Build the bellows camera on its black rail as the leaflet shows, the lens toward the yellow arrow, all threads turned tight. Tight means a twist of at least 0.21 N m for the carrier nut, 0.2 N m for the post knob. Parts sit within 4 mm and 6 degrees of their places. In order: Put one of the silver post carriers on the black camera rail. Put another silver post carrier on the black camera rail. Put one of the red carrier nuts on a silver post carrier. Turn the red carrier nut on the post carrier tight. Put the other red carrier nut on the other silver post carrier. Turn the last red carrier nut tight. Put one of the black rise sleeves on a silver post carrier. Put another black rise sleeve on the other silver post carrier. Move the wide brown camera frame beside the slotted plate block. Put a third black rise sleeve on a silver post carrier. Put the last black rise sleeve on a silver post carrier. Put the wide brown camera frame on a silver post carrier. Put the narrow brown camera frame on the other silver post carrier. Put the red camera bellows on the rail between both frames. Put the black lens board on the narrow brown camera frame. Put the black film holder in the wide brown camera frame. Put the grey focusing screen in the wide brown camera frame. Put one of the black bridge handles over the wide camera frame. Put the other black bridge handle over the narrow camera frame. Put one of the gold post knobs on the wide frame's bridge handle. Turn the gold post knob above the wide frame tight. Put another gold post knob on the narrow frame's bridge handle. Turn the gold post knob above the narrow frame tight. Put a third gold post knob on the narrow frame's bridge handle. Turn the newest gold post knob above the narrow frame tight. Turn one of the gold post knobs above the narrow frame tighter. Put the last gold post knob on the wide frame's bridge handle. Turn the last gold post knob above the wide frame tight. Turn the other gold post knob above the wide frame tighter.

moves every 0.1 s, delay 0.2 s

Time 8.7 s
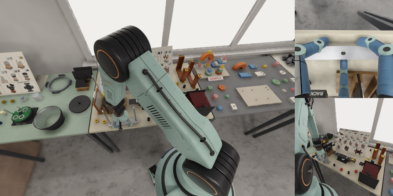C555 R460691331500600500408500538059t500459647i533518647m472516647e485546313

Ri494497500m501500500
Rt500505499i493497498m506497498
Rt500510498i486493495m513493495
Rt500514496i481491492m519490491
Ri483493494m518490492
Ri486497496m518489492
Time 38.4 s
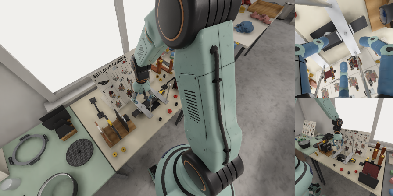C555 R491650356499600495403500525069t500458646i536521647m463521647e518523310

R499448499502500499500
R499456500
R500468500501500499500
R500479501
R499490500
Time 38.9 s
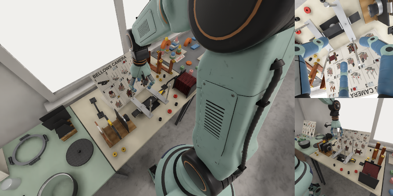C555 R491621356500600500403500525069t500458646i536521647m463521647e528511291

hold
hold
hold
B496502499
B486507496
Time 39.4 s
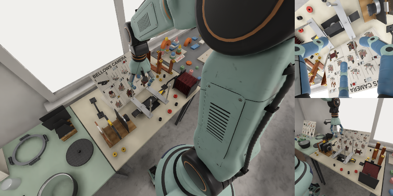C555 R491618356500600500403501526069t500458646i536521647m463521647e528511290

B472514492
B460520489
B454523487
B455522487
R500499501 B464518490
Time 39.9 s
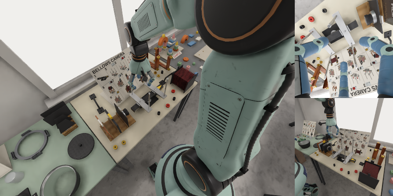C555 R491618356500600499403501526069t500458646i536521647m463521647e528511290

B477512494
hold
hold
hold
hold
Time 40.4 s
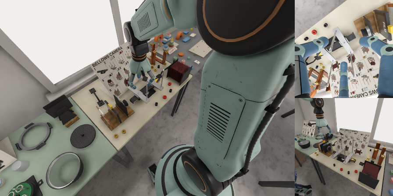C555 R491618356500600500403500526069t500458646i536521647m463521647e529511291

hold
hold
hold
R502501502t500501500i499499500m501499500
R510502506500504500500t500512500i490494500m511494500
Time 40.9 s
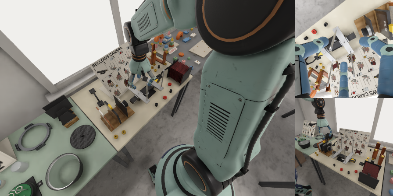C555 R491618356500600500403501526069t500458646i536521647m463521647e528511290

R519504512501508501500
R531507520501512501500t500504500i497498500m503498500
R541509527502515501500t500504499i494496498m506496498
R547510531502517501500t500503500i497498500m503498500
R548511531502518501500t500505499i494496498m507496498
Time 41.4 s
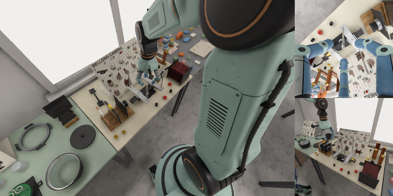C555 R504621364499600501409498542049t500468646i528516646m472516646e531512293

R546512529503518501500t500509497i489494496m511493496
R544514528503517501500t500502500i497499500m503498500
R532517521502512500500t500497502i504502502m496503502
R520523514501508499500
R512537508501505499500i504502501
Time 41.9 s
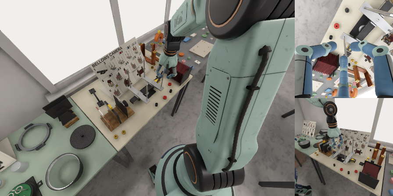C555 R526627378497600505425494566032t500475645i520512645m480511645e535515302

R509550506501503500500
R507557505501502500500m499500500
R506558504501502500500
R504560502501502500500
R502558501
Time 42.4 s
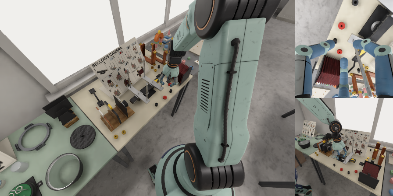C555 R532652382498600506430494571042t500471647i525514646m475515646e536523317

R500552500
R499543500
R500532500
R500521500
R500511500
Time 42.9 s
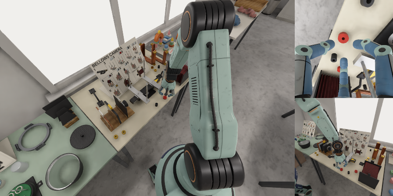C555 R533681383498600506431494572042t500471647i525514646m475514646e535542336

hold
hold
hold
R500501499
R499503499
R499504500
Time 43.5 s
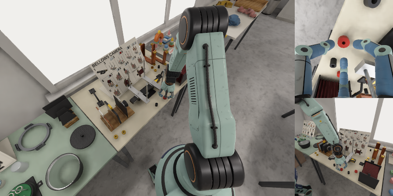C555 R533684383498600506431494572042t500471647i525514646m475514646e535544337

R500504500
R500504500
R500505500
R499505500
R499505499
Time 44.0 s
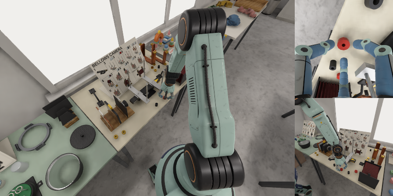C555 R533686383498600506431494572042t500471647i525514646m475514646e535545338

R500505500
R500505500
R500504500
R500504500
R500505500
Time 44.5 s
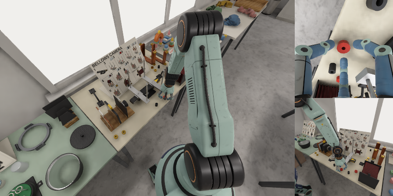C555 R533689382498600506431494572042t500471647i525514646m475514646e535547340

R500506500
R500505500
R500504500
R500500500
hold
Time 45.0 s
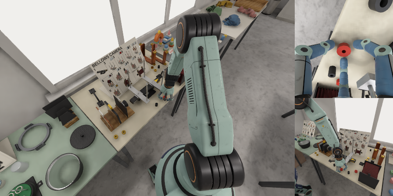C555 R533691382498600506431494572042t500471647i525514646m475514646e535549341

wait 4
R500500501t500505500i496498500m504498500
hold
Rt500506500i496498500m504498500
Rt500506500i496498500m504498500
Rt500505500i496498500m504498500
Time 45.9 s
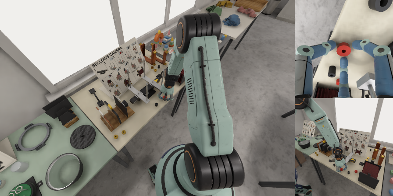C555 R533691383498600506431494572036t500475647i523513646m477513647e535549341

Rt500506500i496498500m504498500
Rt500506500i496498500m504497500
Rt500503499i497498499m503498499
Rt500505497i493495496m507495496
Rt500508495i489493494m511493494
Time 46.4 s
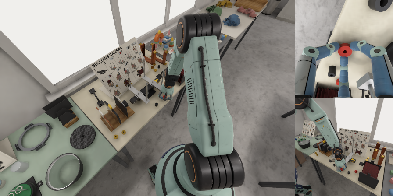C555 R533691383498600506431494572025t500482648i519511647m481511647e535549341

hold
hold
Rm511495495
hold
hold
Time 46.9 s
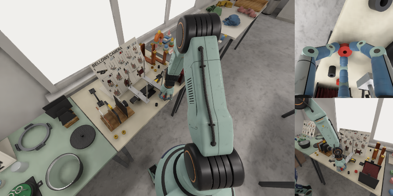C555 R533691383498600506431494572024t500482646i518510646m482510646e535549341

R500488500
R500474500
R499459499
R499447499
R499439499
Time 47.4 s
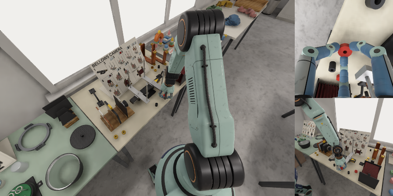C555 R533686383498600507431494572024t500482646i518510646m482510646e535545338

R498438499499499500500
R496437499499498500500
R494437499499497500500
R491439499499497499500
R489443500499496499500
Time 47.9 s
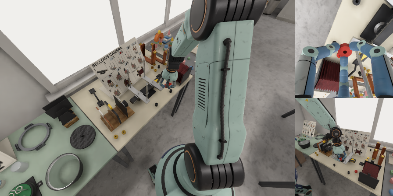C555 R531650382497600507430493571024t500482646i518510646m482510646e536522315

R487459500499495500500
R485477500499494500500
R481491500499492500500
R475500501499490500500
R463513500498486499500
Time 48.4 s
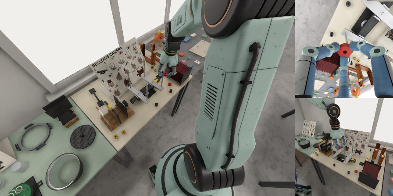C555 R526628382498600506424495565024t500482646i518510646m482510646e535517306

R452525500498481499500i489495495m510494495
R448534500499480499500
R450540499499481499500
R453544499499482499500
R458547499499483499500
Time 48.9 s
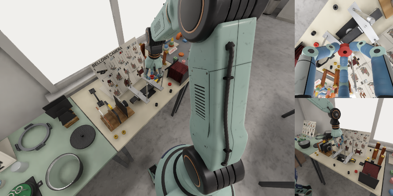C555 R504637382499600502409498541024t500482646i518511646m482510646e526522313

R469546500499488500500
R481541500500493500500
R490533500501496501500
R496522500501498501500
R499511500
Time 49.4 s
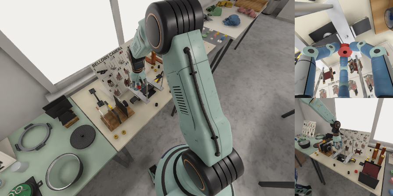C555 R485661381501600500401501516024t500482646i518511646m482510646e512537325

R500503500
hold
hold
R500501500
R500502499500500501500
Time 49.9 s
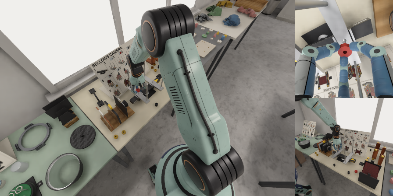C555 R484667381500600501401500514024t500482646i518511646m482510646e511540327

R501503499
R502504499500500501500
R502505498501500502500
R501504498m511495495
R501504499500500501500
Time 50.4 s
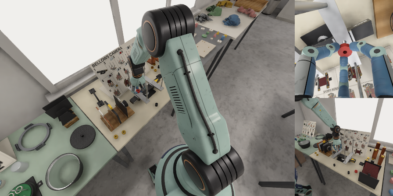C555 R484669381498600501401498514024t500482646i518511646m482510646e511541327

R501505499500500501500
R501505500
R500505500
R500506500
R500506500
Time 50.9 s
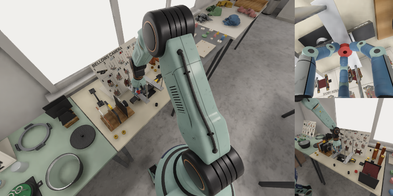C555 R485671380497600502401496514024t500482646i518511646m482510646e511541328

R500505501
hold
hold
R500500500
hold
hold
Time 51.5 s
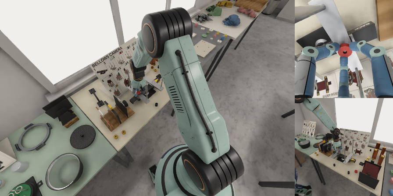C555 R485674380497600502401496514024t500482646i518510646m483510646e511543329

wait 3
R499500500500521500500t500511495i485492492m515493492
R499500500499541500500m516493492
R499500500499549499500t500512495i484493492m516492492
R499500500499549499500i483494492m515491492
R499500501499549500500
R499501501500549500500
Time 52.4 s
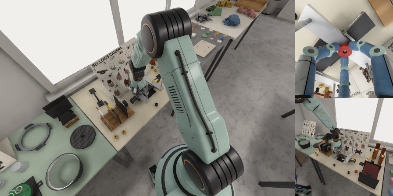C555 R485674380499600502426498567023t500482646i519508646m484511646e510543329

R499501501500550500500
R499500502499549501500i482496492m513490492
R499501502499549501500
R499501502499550501500
R499500502500550501500
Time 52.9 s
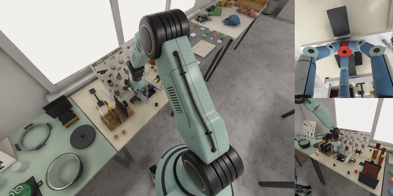C555 R484674380501600501509499600023t500481647i518508646m484510645e509544329

R500501502500546501500
R500501502500528501500t500513494i484497493
R500500501500510500500
hold
hold
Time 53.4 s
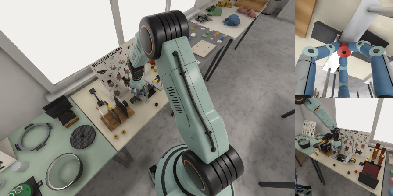C555 R484674381500600500573500569023t500481647i517509645m482509646e509544330

R501501501500504501500t500510496i489497495m512494495
Rt500503499i496499499m504498499
R501501501500484500500t500499500i501501500m499500500
R500501501500461499500t500497500i503502500m497502500
R500501500500450499500t500497500i503502500m497503500
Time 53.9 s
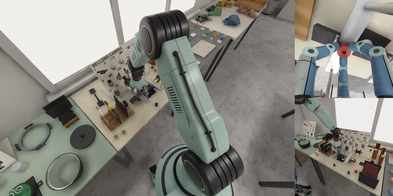C555 R484674381500600500576500565024t500481647i517509646m481509646e509544330

R500500500500448500500t500498499
R500500500500448500500t500498500i501500500m500501500
R500500500500450500500i501501500m501500500
R500500500500449500500t500499500
R500500500500449500500
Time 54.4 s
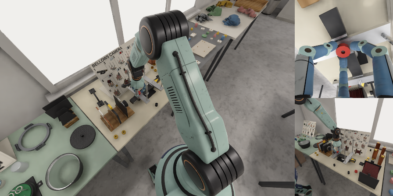C555 R484674381500600500500500600032t500476647i520511646m478512646e509544330

R500500500500449499500i501500501m500501501
R500500500500450499500i501500501
R500500500500450500500
R500500500500452500500
R500500500500471500500
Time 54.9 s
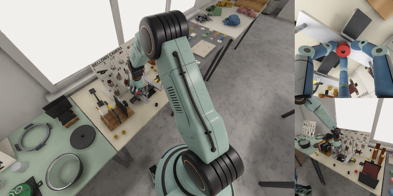C555 R484674381500600500418500557034t500475647i521512647m478512647e509544330

R500500500500490500500
hold
hold
R500500500500497500500t500506500i495498500m505497500
R500500499500495500500
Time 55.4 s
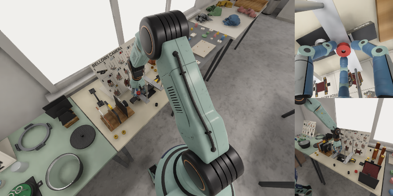C555 R484674381500600500401500514034t500475647i522512647m478513647e509544330

R500500500500499500500t500503500i495497500m505497500
R500500500500506500500t500500499i500499499m505497499
R500500500500523500500t500504499i497498499m502499499
R500500500500541500500t500509497i491495496m507495496
R500500500500549500500t500513495i485493493m512492493
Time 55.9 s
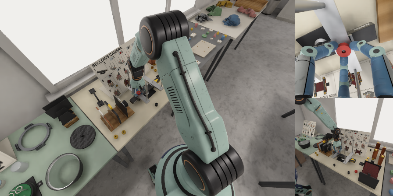C555 R484674381500600500401500514027t500478647i519511647m483510647e509544330

R500500500500550500500t500515493i482491490m516489490
R499500500500549500500i483491491
R499499500500550501500m515488491
R500499500500549501500i485490492
R500499500500550500500
